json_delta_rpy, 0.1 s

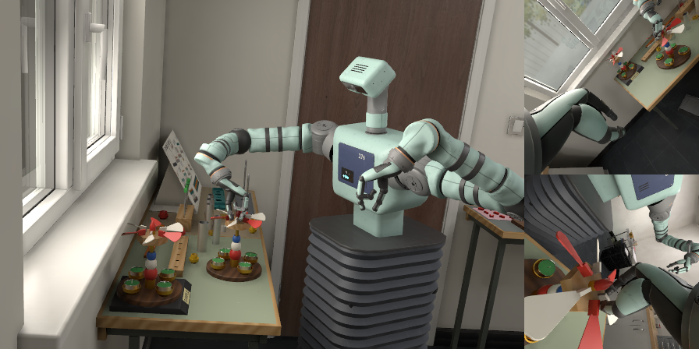R 477 -49 181, 16 34 -93, -74 66 11, 5, tips 13 26 105, 13 52 106, 5 36 60. L 340 379 342, 1 0 -100, -90 43 -1, 7, tips 13 -25 105, 13 -54 106, 5 -37 62. Base. Camera 1143 1347 689, -46 -86 -23, -89 45 9

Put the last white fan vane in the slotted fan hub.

{"right": {"position": {"x": 0.7, "y": -2.1, "z": 11.0}, "rotation": {"roll": -0.2, "pitch": 0.2, "yaw": -1.3}, "grip": 0.12, "thumb": {"thumb_x": -0.1, "thumb_y": -4.2, "thumb_z": -0.1}, "index": {"index_x": 0.6, "index_y": 4.3, "index_z": 0.0}}}
